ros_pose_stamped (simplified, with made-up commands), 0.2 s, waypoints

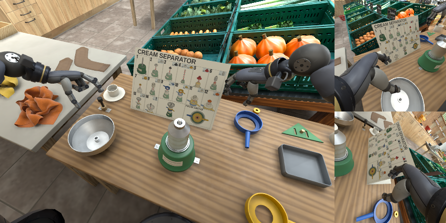R 557 -176 1006, 2 0 -100, 65 76 1, 57, tips 15 11 124, 24 83 126, 6 82 125, -10 40 66, -21 39 60. L 491 362 991, -25 -53 -81, -90 44 -1, 84, tips 15 3 124, 24 -97 125, 6 -96 125, -10 -40 66, -21 -40 59. Base. Head 9 50. Camera 126 12 1406, 63 10 -77, 15 -99 0
right_pose: {position: {x: 0.5568, y: -0.1756, z: 1.0064}, orientation: {x: 0.347, y: 0.938, z: 0.003, w: 0.009}}
right_gripper: {position: 0.0566}
right_thumb: {thumb_x: 0.0155, thumb_y: 0.0109, thumb_z: 0.1244}
right_index: {index_x: 0.0235, index_y: 0.0826, index_z: 0.1256}
right_middle: {middle_x: 0.0063, middle_y: 0.0824, middle_z: 0.1251}
right_ring: {ring_x: -0.0096, ring_y: 0.0404, ring_z: 0.0658}
right_little: {little_x: -0.0215, little_y: 0.0388, little_z: 0.0599}
left_pose: {position: {x: 0.4910, y: 0.3615, z: 0.9908}, orientation: {x: 0.504, y: -0.807, z: 0.166, w: 0.258}}
left_gripper: {position: 0.0842}
left_thumb: {thumb_x: 0.0149, thumb_y: 0.0027, thumb_z: 0.1245}
left_index: {index_x: 0.0238, index_y: -0.0965, index_z: 0.1254}
left_middle: {middle_x: 0.0058, middle_y: -0.0964, middle_z: 0.1250}
left_ring: {ring_x: -0.0102, ring_y: -0.0401, ring_z: 0.0662}
left_little: {little_x: -0.0214, little_y: -0.0395, little_z: 0.0592}
base: {forward: 0.0000, left: 0.0000, turn_left: 0.000}
head: {pan: 0.151, tilt: 0.880}

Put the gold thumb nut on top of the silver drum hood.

right_pose: {position: {x: 0.5868, y: -0.2125, z: 0.9852}, orientation: {x: 0.412, y: 0.911, z: 0.002, w: 0.009}}
right_gripper: {position: 0.0570}
right_thumb: {thumb_x: 0.0156, thumb_y: 0.0110, thumb_z: 0.1244}
right_middle: {middle_x: 0.0063, middle_y: 0.0824, middle_z: 0.1250}
right_ring: {ring_x: -0.0096, ring_y: 0.0404, ring_z: 0.0659}
right_little: {little_x: -0.0214, little_y: 0.0388, little_z: 0.0600}
left_pose: {position: {x: 0.4910, y: 0.3617, z: 0.9909}, orientation: {x: 0.504, y: -0.808, z: 0.166, w: 0.258}}
left_thumb: {thumb_x: 0.0148, thumb_y: 0.0031, thumb_z: 0.1242}
left_index: {index_x: 0.0238, index_y: -0.0967, index_z: 0.1253}
left_middle: {middle_x: 0.0058, middle_y: -0.0962, middle_z: 0.1250}
left_ring: {ring_x: -0.0103, ring_y: -0.0400, ring_z: 0.0662}
left_little: {little_x: -0.0210, little_y: -0.0396, little_z: 0.0593}
base: {forward: -0.0002, left: 0.0000, turn_left: 0.000}
head: {pan: 0.153, tilt: 0.880}
